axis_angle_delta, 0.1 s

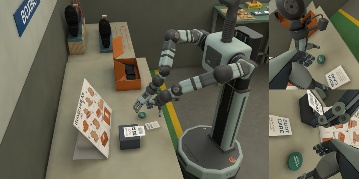R 603 -5 848, 8 -24 -97, 94 33 0, 75, tips 12 -4 104, 18 84 106, 4 83 105, -10 83 102. L 570 114 907, 2 -1 -100, -14 99 -2, 75, tips 13 4 104, 18 -83 105, 3 -83 105, -10 -83 102. Base. Camera 1100 1142 1890, -30 -76 -58, -93 37 -1

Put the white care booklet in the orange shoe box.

right position: 0.0 0.0 0.1; rotation: 0.25 -0.80 0.55 0.2; gripper: 7.5; thumb: 0.0 0.0 0.1; index: 0.0 0.0 0.0; middle: 0.0 0.0 0.0; ring: 0.0 0.0 0.0
left position: 0.5 -0.5 -1.6; rotation: 0.10 0.06 -0.99 8.8; thumb: 0.0 0.0 0.0; index: 0.0 0.0 0.0; middle: 0.0 0.0 0.0; ring: 0.0 0.0 0.0
base: 0.0 0.0 0.0
